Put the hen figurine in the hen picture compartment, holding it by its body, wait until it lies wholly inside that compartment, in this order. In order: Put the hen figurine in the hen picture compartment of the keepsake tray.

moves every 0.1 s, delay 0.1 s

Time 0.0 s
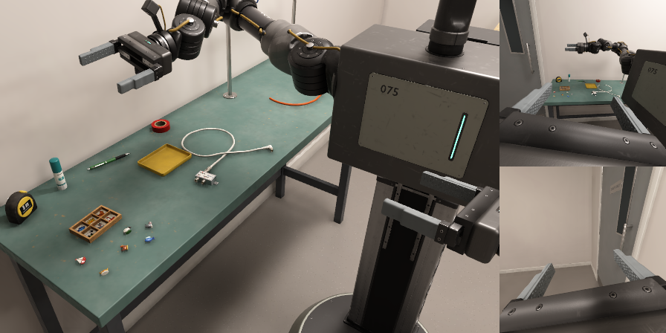C535 R429581437434507425426481564110e480576553 L554593365427507568569515571110e649633317

hold
R500505500502499499500
R499514500504497497500
R498525499508494495500
R497534499511492493500
R496542499513491492500
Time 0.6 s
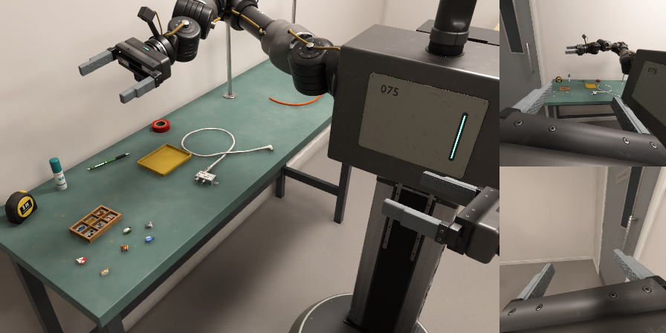C535 R429590436440519422420480556110e481575553 L554593365427507568569515571110e649633317

R496547499513491491487
R497551498514490491500
R497553499515490491487
R497555499515490491500
R497556499515491491488
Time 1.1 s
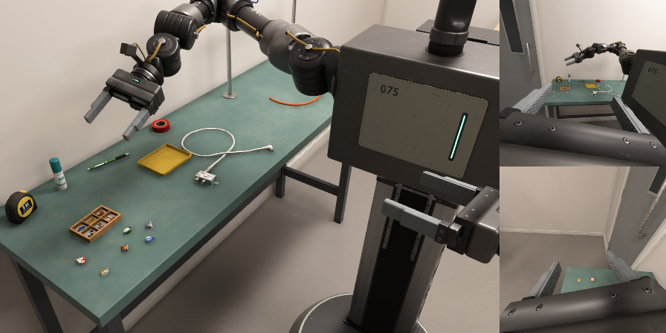C535 R427616436459546421409481537084e476576549 L554593365427507568569515571110e649633317

R497557499514491491500
R497559499514490491487
R498560499514490491500
R498559499514491491487
R498559499514491491500
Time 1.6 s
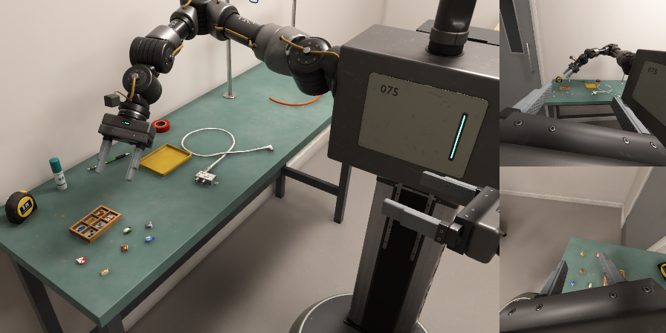C535 R425646435481569431402489517046e464583539 L554593365427507568569515571110e649633317

R498557499513492492500
R499552499512493493500
R499543500510494494500
R500531500507495496500
R500519500504497498500
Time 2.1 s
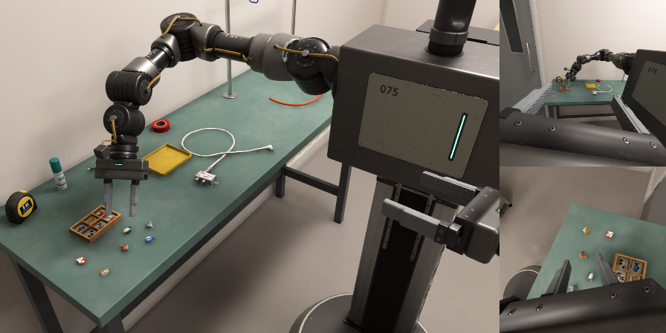C535 R424670435497582443400499503046e454595527 L553593365427507568569515571110e649633317

R501510500502499499500
hold
R500500501501500500500
hold
hold
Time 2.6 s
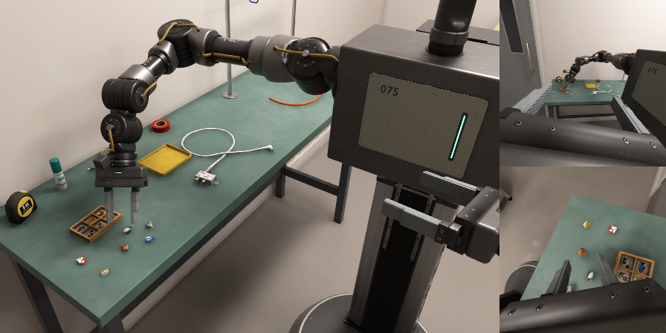C535 R425672435499583445400500502046e454597526 L554593365427507568569515571110e649633317

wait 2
R501504493500498500486
R502510486500496500500
R503518481500494500500
R502523480500493500500
R502524485500494500500
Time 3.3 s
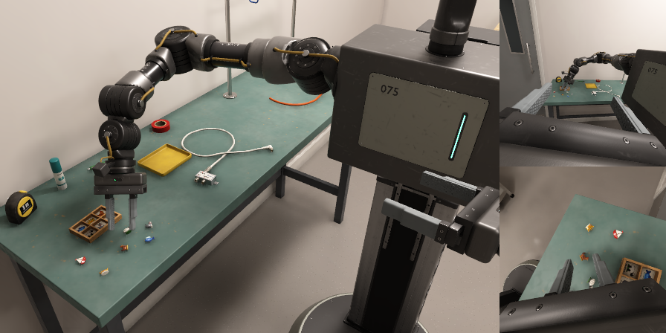C535 R425677429502584445400500496032e451604520 L554593365427507568569515571110e649633317

R501520491
R501515497
R501510499
R500505500
R500502500
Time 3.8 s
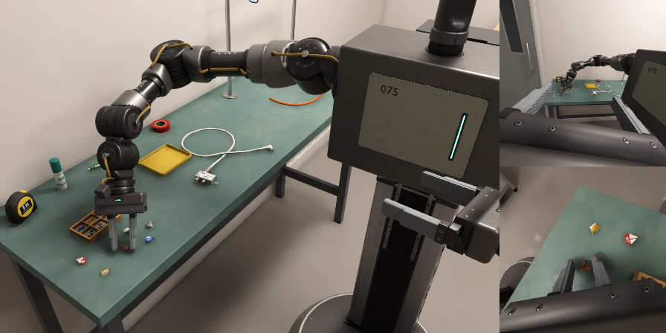C535 R426686426505583445400500492032e450608516 L554593365427507568569515571110e649633317

R500501500
hold
R500500500500500500477
hold
hold
hold
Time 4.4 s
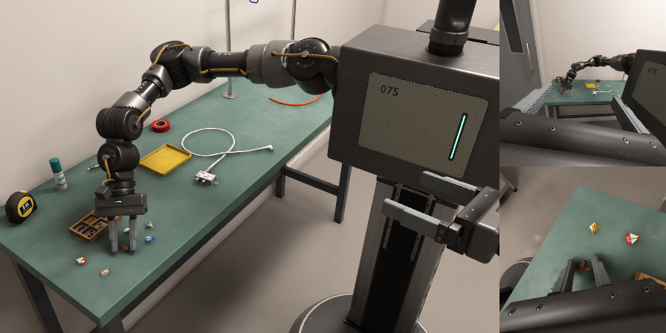C535 R426686426505583445400500492018e450608516 L554593365427507568569515571110e649633317

hold
hold
hold
hold
R499494501
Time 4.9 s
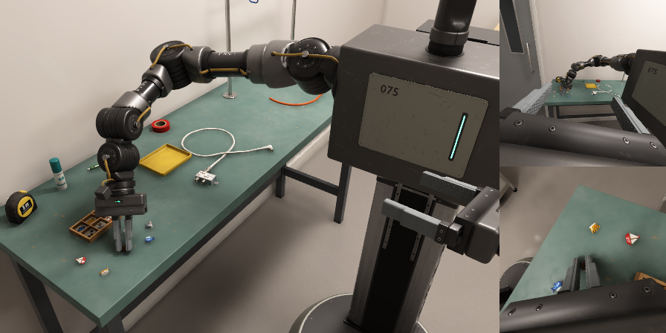C535 R426686426505583445400500492012e450608516 L554593365427507568569515571110e649633317

R498488503500501500500
R496483506499504498500
R493483509499508496500
R488483515499512494500
R483484522499515493500
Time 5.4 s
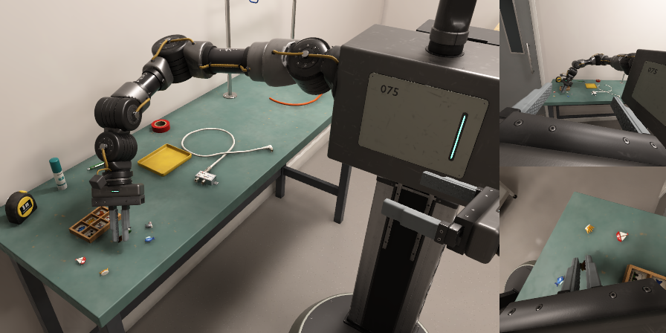C535 R424680429503583444400504499012e451605519 L554593365427507568569515571110e649633317

R479488528498516492500
R477492531498516493500
R475497533498516493500
R476500533499516493500
R477504531499516492500
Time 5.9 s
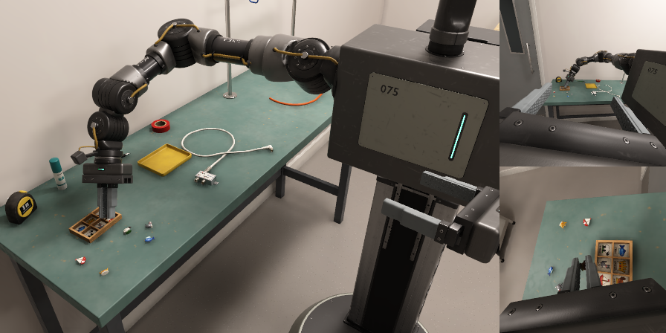C535 R411675445498581442406519530012e455596527 L554593365427507568569515571110e649633317

R479507528499516493500
R483509522499514494500
R489508515499511495500
R494506508499507497500
R497504504500504498500
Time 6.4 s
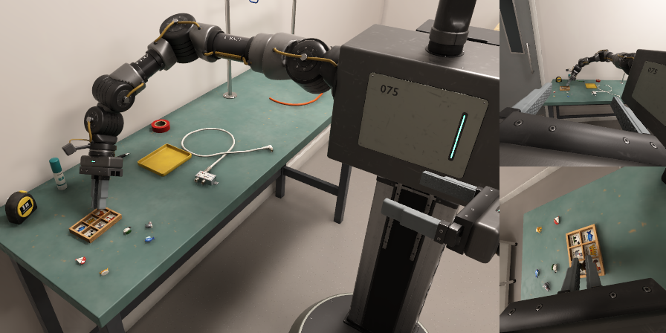C535 R403679455493580441417529548012e456595529 L553593365427507568569515571110e649633317

R499502502500502499500
R500500500
hold
hold
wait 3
R499504500
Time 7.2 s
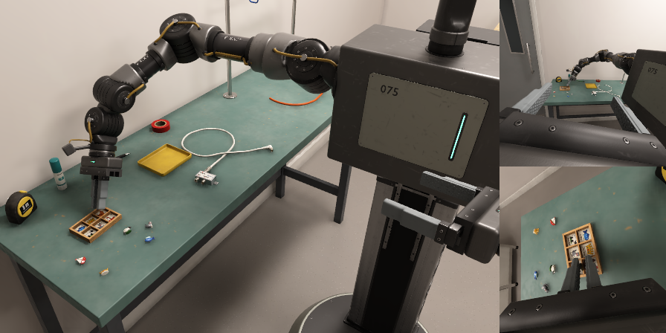C535 R403679455493581441418529550012e456595529 L554593365427507568569515571110e649633317

R499508500
R499510500
R499507500
R500505500
hold
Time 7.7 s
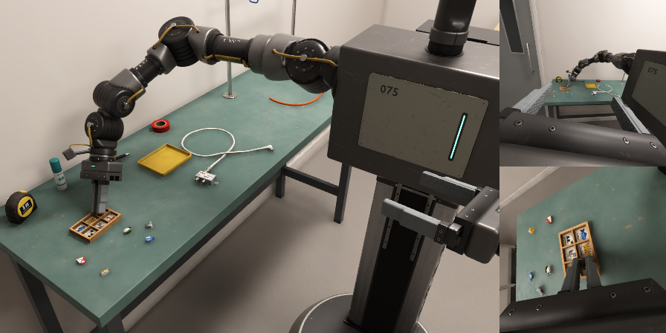C535 R403683455493580441418529550012e455597528 L553593365427507568569515571110e649633317

hold
R500500500
hold
hold
R500500500500500500510
R500500500500500500504
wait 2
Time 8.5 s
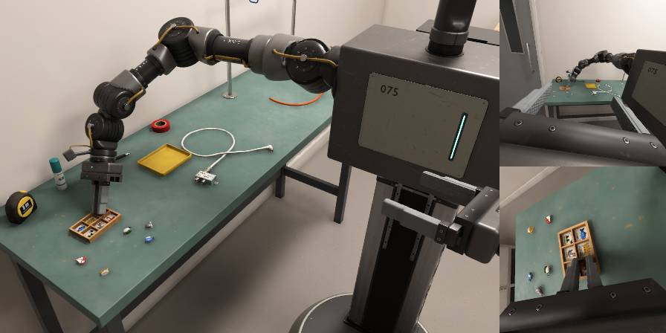C535 R403683455493580441418529550021e455597528 L554593365427507568569515571110e649633317

hold
hold
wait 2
R500494501
R500487502
R501478504
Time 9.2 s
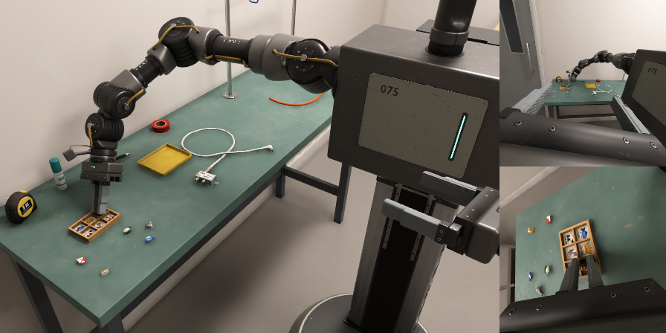C535 R403683455493581441418529550016e455597528 L553593365427507568569515571110e649633317

R502471508500500500534
R503466516e510480516
R503463523
R503467525
R503473522500500500500
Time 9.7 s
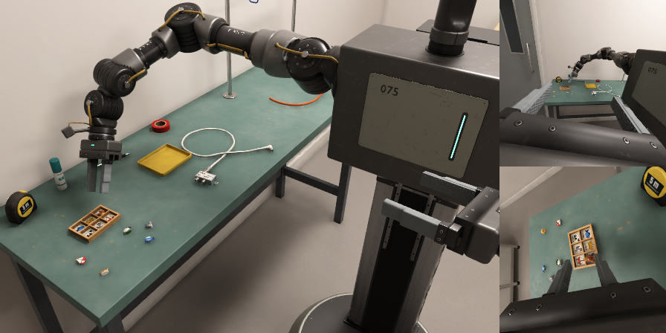C535 R404666463493581441418529550050e461585536 L554593365427507568569515571110e650633317

R502479515
R501485510
R501492505
hold
hold
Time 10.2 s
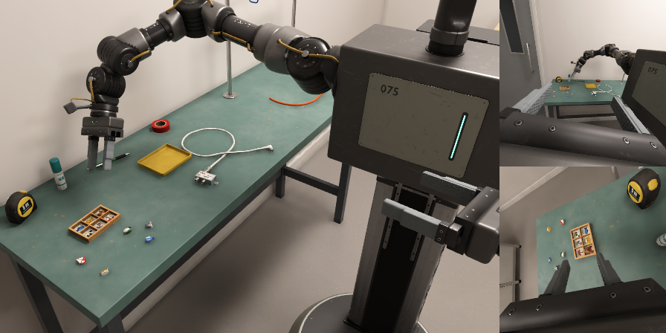C535 R404658469492580441418529550050e464581539 L554593365427507568569515571110e650633317

hold
hold
hold
hold
hold
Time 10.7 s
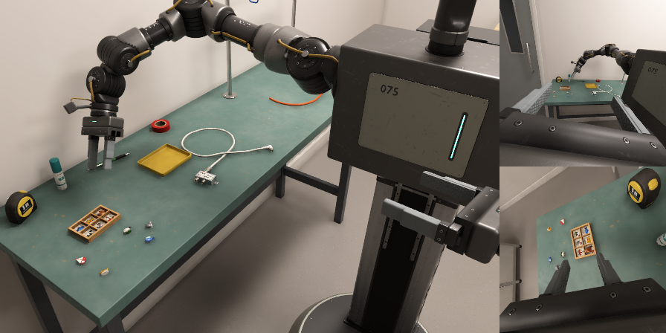C535 R404658469493581441418529550050e464581539 L554593365427507568569515571110e650633317

hold
hold
hold
hold
hold
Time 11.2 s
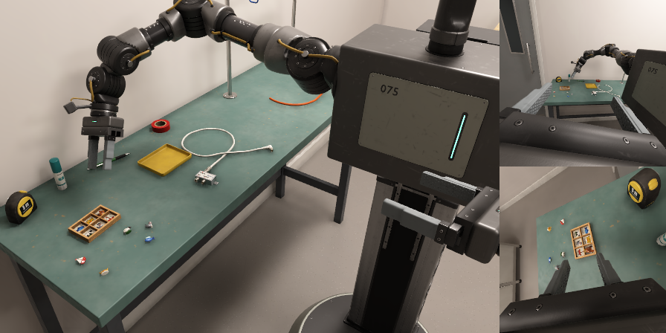C535 R404658469493581441418529550050e464581539 L554593365427507568569515571110e650633317

hold
hold
hold
hold
hold
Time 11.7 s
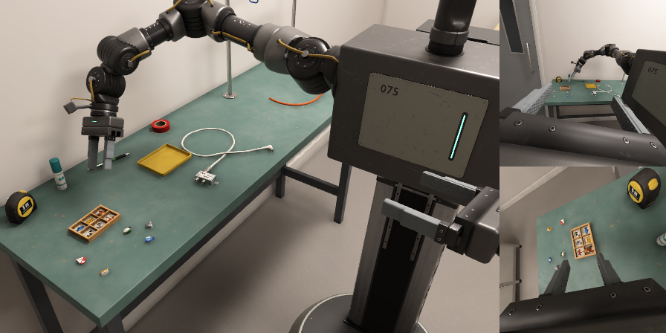C535 R404658469493581441418529550050e464581539 L554593365427507568569515571110e650633317

done
